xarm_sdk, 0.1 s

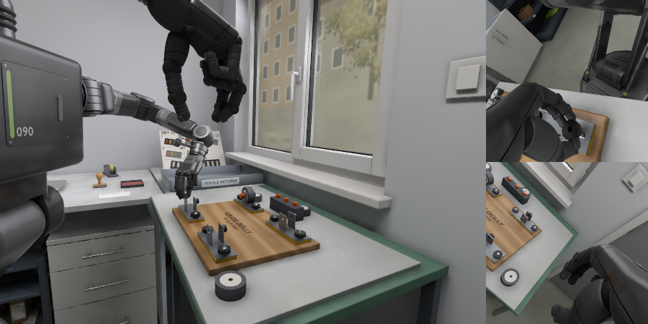R 415 -157 347, 0 0 -100, 82 58 0, 37, tips 15 21 124, 24 72 125, 6 73 125, -10 40 66, -22 39 59. L 277 362 83, 0 0 -100, 33 94 0, 21, tips 15 -28 124, 23 -65 126, 6 -63 125, -10 -43 56, -22 -42 51. Base. Camera 467 -503 335, 1 99 -15, 100 0 2
right.set_servo_cartesian([415.1, -157.2, 347.4, 180.0, 0.2, 125.4])
right.set_gripper_position(326)
right.move_thumb(14.8, 20.9, 124.4)
right.move_index(23.5, 72.4, 125.5)
right.move_middle(6.0, 72.9, 124.9)
right.move_ring(-9.6, 40.2, 65.7)
right.move_little(-21.6, 39.3, 59.0)
left.set_servo_cartesian([276.8, 361.8, 83.4, 180.0, -0.1, 160.6])
left.set_gripper_position(185)
left.move_thumb(14.9, -28.3, 123.9)
left.move_index(23.3, -64.8, 125.7)
left.move_middle(5.8, -63.5, 125.0)
left.move_ring(-10.0, -43.2, 55.6)
left.move_little(-21.8, -42.1, 50.9)
base.move(0.0, 0.0, 0.0)

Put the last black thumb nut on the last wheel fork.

right.set_servo_cartesian([414.9, -157.2, 347.4, 180.0, 0.1, 125.4])
right.set_gripper_position(325)
right.move_thumb(14.4, 20.9, 124.2)
right.move_index(23.7, 72.0, 125.7)
right.move_middle(6.1, 72.2, 125.0)
right.move_little(-21.3, 39.3, 58.7)
left.set_servo_cartesian([278.2, 360.9, 75.5, 180.6, 0.2, 160.6])
left.set_gripper_position(56)
left.move_thumb(16.4, -43.2, 120.0)
left.move_index(22.6, -55.7, 123.3)
left.move_middle(5.5, -56.7, 121.7)
left.move_ring(-10.4, -42.8, 55.7)
left.move_little(-21.4, -42.1, 51.0)
base.move(-0.2, 0.0, 0.0)
